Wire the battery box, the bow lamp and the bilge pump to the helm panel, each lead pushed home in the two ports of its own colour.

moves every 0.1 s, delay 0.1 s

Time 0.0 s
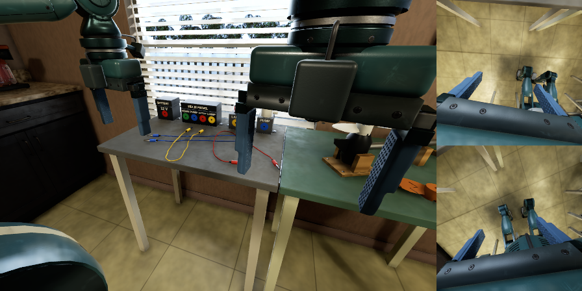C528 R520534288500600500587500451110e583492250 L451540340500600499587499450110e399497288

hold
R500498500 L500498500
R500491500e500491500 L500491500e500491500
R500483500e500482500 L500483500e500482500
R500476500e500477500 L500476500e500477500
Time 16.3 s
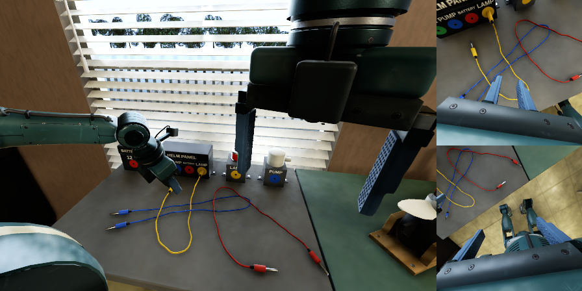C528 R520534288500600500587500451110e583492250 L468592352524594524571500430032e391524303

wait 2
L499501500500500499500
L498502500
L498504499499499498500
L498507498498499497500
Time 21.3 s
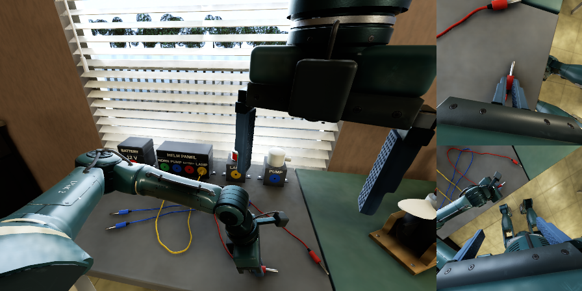C528 R520534288500600500587500451110e583492250 L525623313533594494484500401013e434562334

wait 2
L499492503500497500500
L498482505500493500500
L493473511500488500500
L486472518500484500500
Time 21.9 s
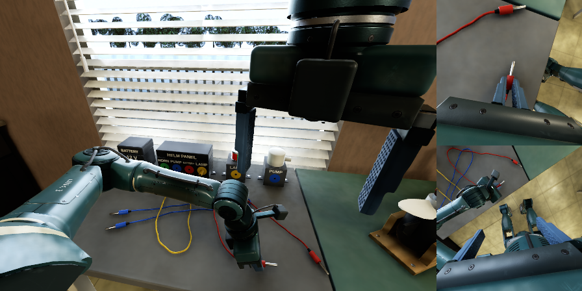C528 R520534288500600500587500451110e583492250 L524616316534594497493500400013e431560334

L478479529500481500500
L471489537500481500500
L468494542500481500500e466490487
L468496542500481500500e470490487
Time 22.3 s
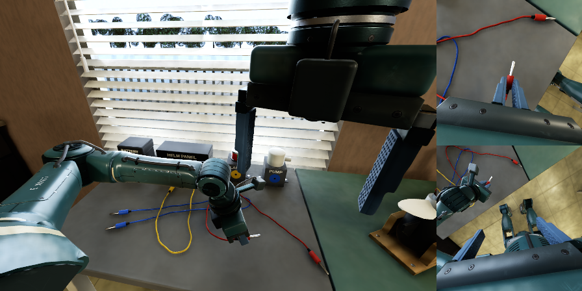C528 R520534288500600500587500451110e583492250 L513611330533594506520500402013e419555330

L468496543500480500500e473491487
L467496543500480500500
L467495543500480500500
L468496542500481500500
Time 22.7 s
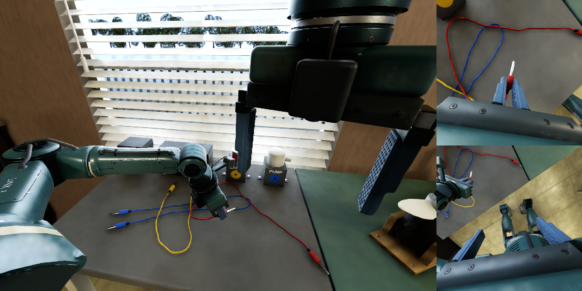C528 R520534288500600500587500451110e583492250 L501609346531594514544499410013e411553325

L468496542501481501500
L468496542501481501500
L467496543500480500500
L467496543500480500500
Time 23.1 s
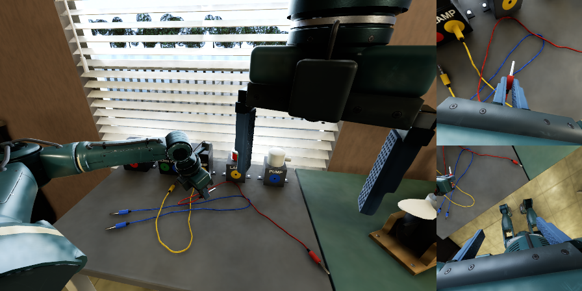C528 R520534288500600500587500451110e583492250 L486607366524594523570500429013e404551321

L467496542500481500500
L469496541500481500500e501497501
L473501537500481500500e503496503
L479506532501481500500
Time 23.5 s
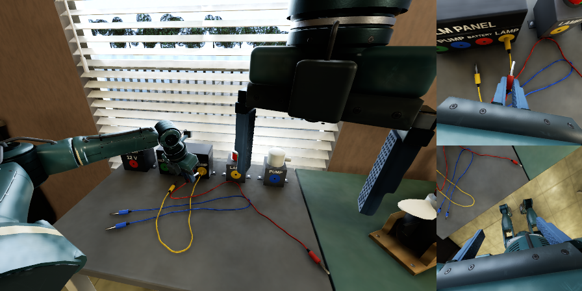C528 R520534288500600500587500451110e583492250 L474606382518594528586499448013e404551321

L485514526501481501500
L491519520500481501500
L496519515500484500500
L498515511500487500500
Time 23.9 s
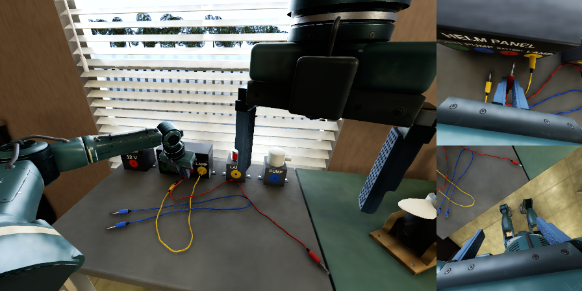C528 R520533288500600500587500451110e583492250 L469612393508594532597500476013e409552324

L499509505500493500500
hold
hold
hold
L500500501
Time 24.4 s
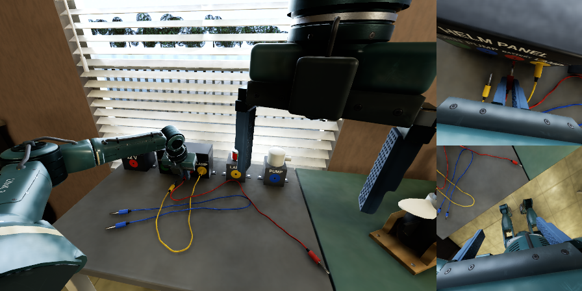C528 R520533288500600500587500451110e583492250 L469615394506594532598500482013e410553325

L500500503
L500500504
L501500505
L501500505
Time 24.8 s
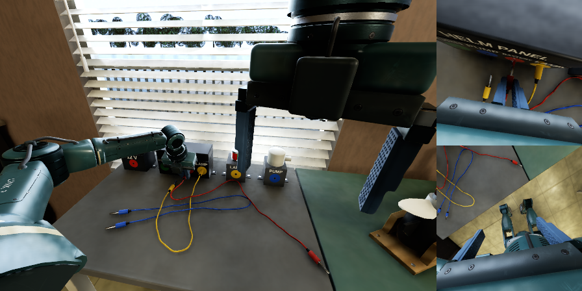C528 R520533288500600500587500451110e583492250 L469615395506594532598500482013e411553326

L501500505
L501500505
L501500506
L501500506501499500500
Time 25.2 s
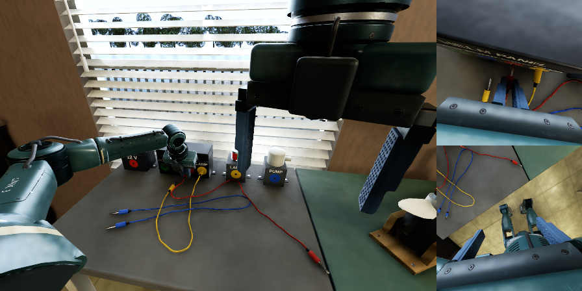C528 R520533288500600500587500451110e583492250 L469615397506594532598500482013e412553326

L501500506
L501500506
L501500506
L501500507
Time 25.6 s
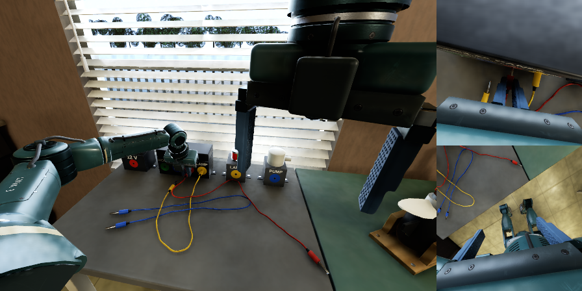C528 R520533288500600500587500451110e583492250 L469615399506594533598500482013e414553327

L501500508
L501499508
L501499508502500500500
L501499510
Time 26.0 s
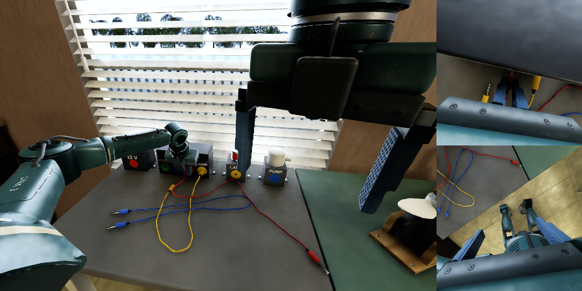C528 R520533288500600500587500451110e583492250 L470615401505595532598501482013e415554328

L501499511503500499500
L501499512
L501499513
L501499513
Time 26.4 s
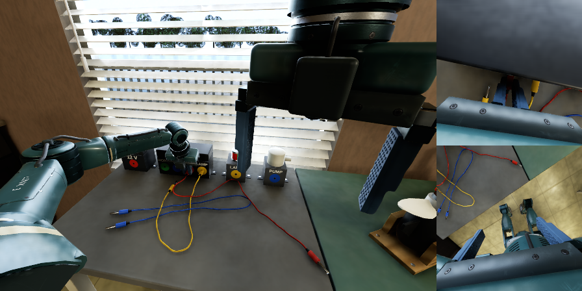C528 R520533288500600500587500451110e583492250 L470615402506594532598500482013e416554329

L501499513
L501498511
L501499511504500499500
hold
hold
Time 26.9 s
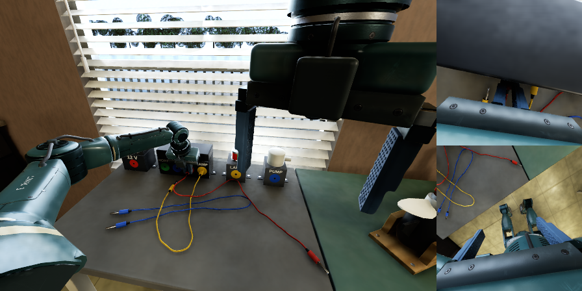C528 R520533288500600500587500451110e583492250 L470615403506595532598500482013e418554330

L500499505502500500500
L499500500500500500500
L499500499
hold
hold
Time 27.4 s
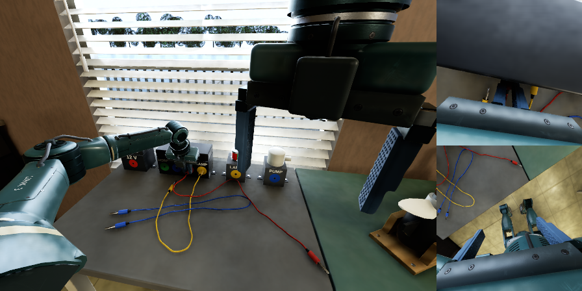C528 R520533288500600500587500451110e583492250 L470615403506595532598500482013e417554329

L500500500500500500519
hold
hold
hold
hold
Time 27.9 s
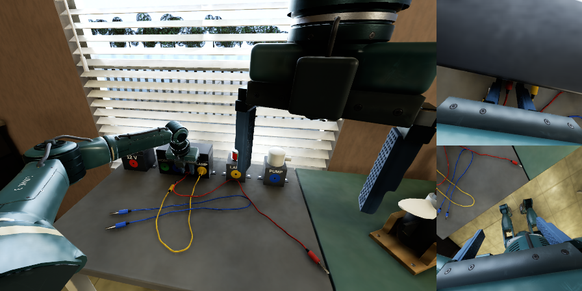C528 R520533288500600500587500451110e583492250 L470615403506595532598500482032e417554329

hold
L500498499
L499492496500504500500
L499484493500508500500
L502479488500513500500
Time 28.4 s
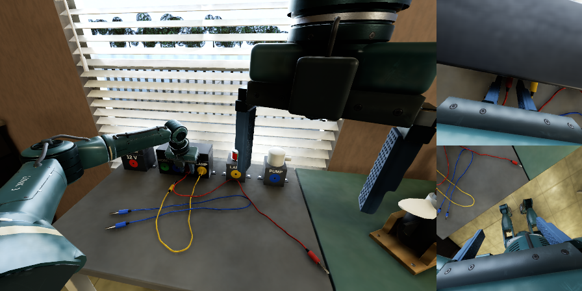C528 R520533288500600500587500451110e583492250 L469611401507595531597500476032e415553328

L509478485500517500500
L516485481500519500500
L522493479500519500500
L526499478500519500500e501497501
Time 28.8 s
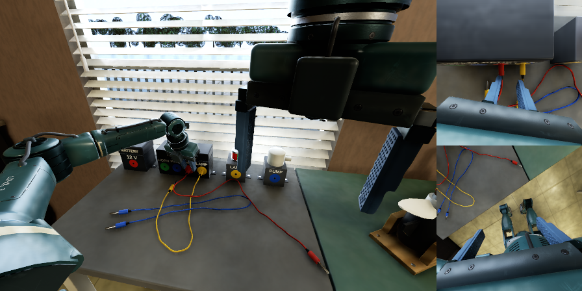C528 R520533288500600500587500451110e583492250 L474605395514595529589500455032e412551326

L527500479500519500500
L528500478500519500500
L527502477500519500500
L527501477500519500500
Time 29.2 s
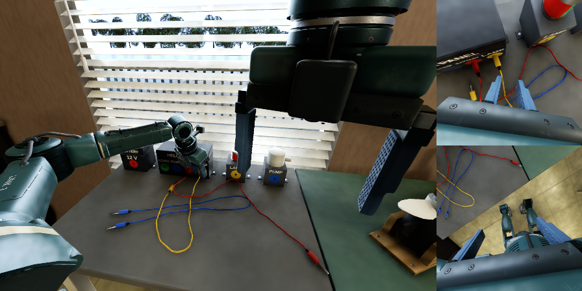C528 R520534288500600500587500451110e583492250 L487605384523595524571500430032e413551327

L528501477500519500500
L528500478500519500500
L528500478500519500500
L528500478500519500500
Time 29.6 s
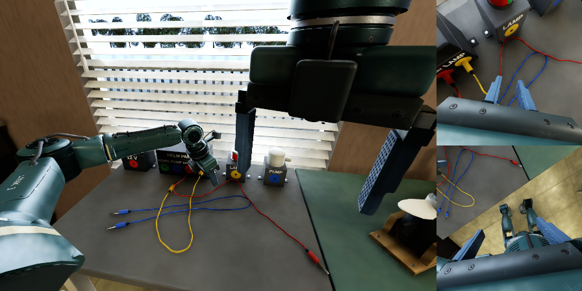C528 R520534288500600500587500451110e583492250 L499605375528594517549501413032e417552329

L527501478500519500500e512499506
L527501477500519500500
L528501477500519500500
L528501477499519500500
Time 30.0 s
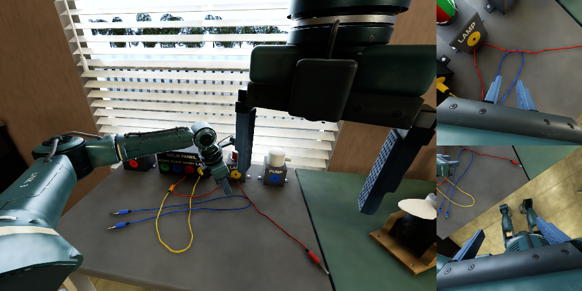C528 R520534288500600500587500451110e583492250 L510606365532594508523501403032e422553331

L527501478499519500500
L527500478500518499500
L527500478500519499500
L528500477500519500500
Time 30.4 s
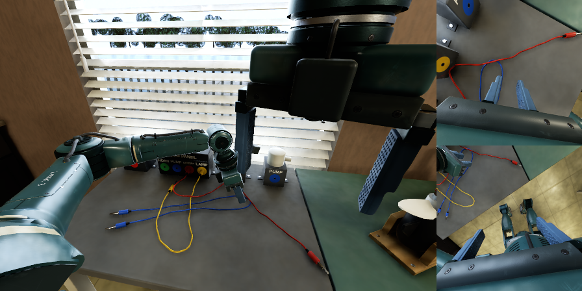C528 R520534288500600500587500451110e583492250 L520606357533594500500500400032e428554333

L528501478500519500500
L528501477500519500500e525501505
L527501477500519500500e527498505
L527500477500519500500
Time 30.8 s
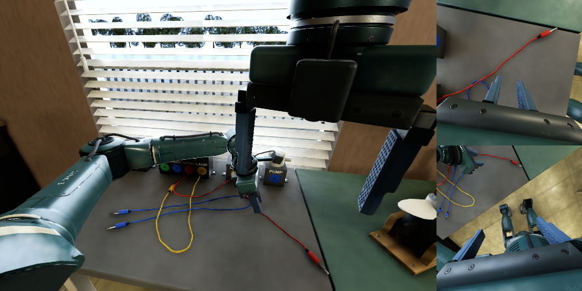C528 R520534288500600500587500451110e583492250 L533606346531594490469500405032e441555336

L527500478500519500500
L528500478500519499500
L527501477500519500500
L527502477500519500500
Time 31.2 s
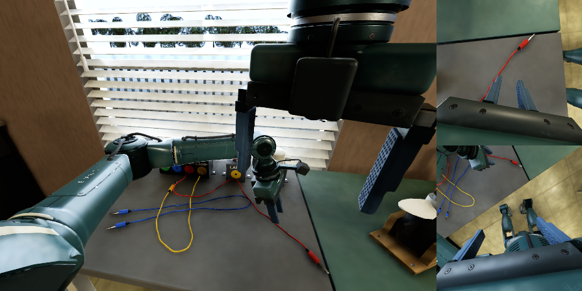C528 R520533288500600500587500451110e583492250 L544606336528594481443500418032e454556337

L526504479500519500500
L524507480500518500500
L522510482500518500500
L521513483500519500500
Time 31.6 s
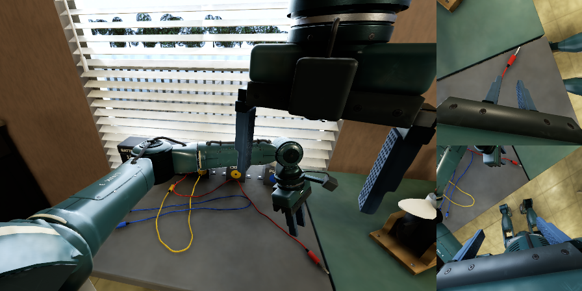C528 R520534288500600500587500451110e583492250 L553608328522594475426500433032e464557336

L519515485499519500500e529503492
L514515488500515500500e522503493
L510513492500511499500
L505508495500506500500
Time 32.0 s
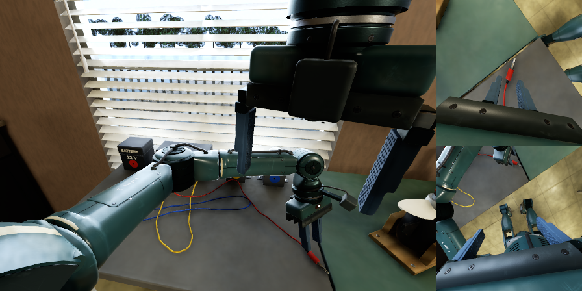C528 R520534288500600500587500451110e583492250 L561615322515594469411500455032e477560332

hold
hold
hold
hold
hold
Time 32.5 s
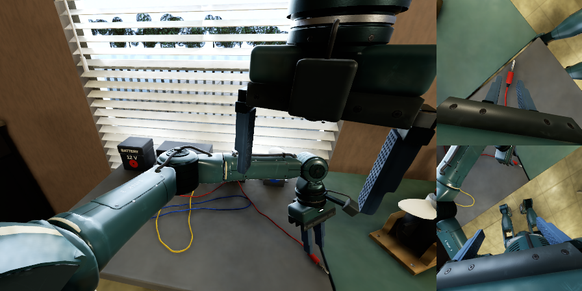C528 R520534288500600500587500451110e583492250 L561616322514594469410500457032e478560332

L500505499500501500500
L500509498
L501513497500501500500
L501513497500501499500
L500513497500502500500
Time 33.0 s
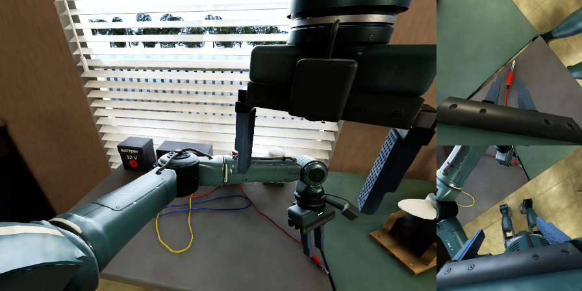C528 R520534288500600500587500451110e583492250 L561619321514594469409500458032e478562331

L500511497
L500506498
hold
L500501500500500500468
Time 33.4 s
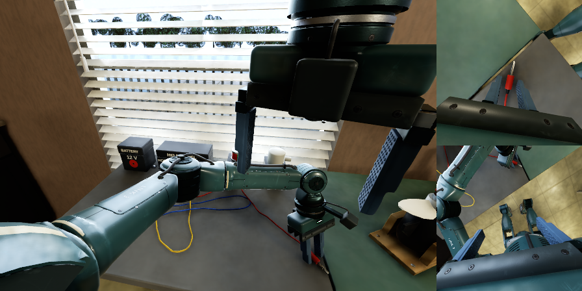C528 R520534288500600500587500451110e583492250 L561623320514594469409500459032e479564331

hold
hold
hold
hold
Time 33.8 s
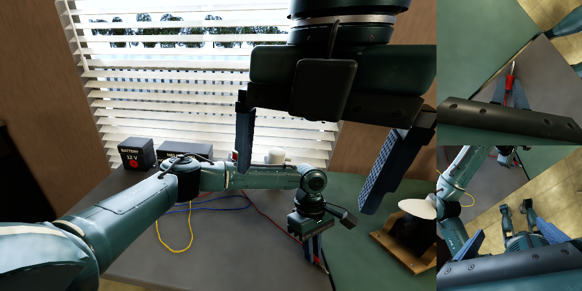C528 R520534288500600500587500451110e583492250 L561623320514594469409500459013e479564331

hold
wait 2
L499492500500497499500
L496481501500493499500
L490471502500489500500
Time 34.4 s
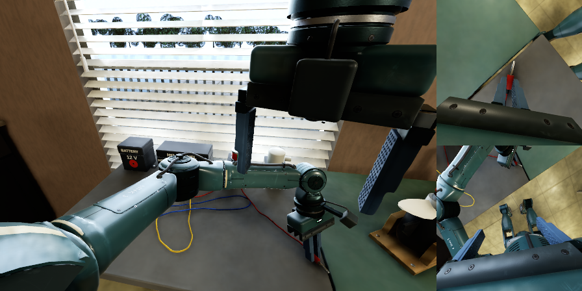C528 R520534288500600500587500451110e583492250 L561621320515594469410500457012e478564331

L482468503500486500500
L467476505500483500500e458487512
L453487508500481500500e444490511
L446496509499481500500
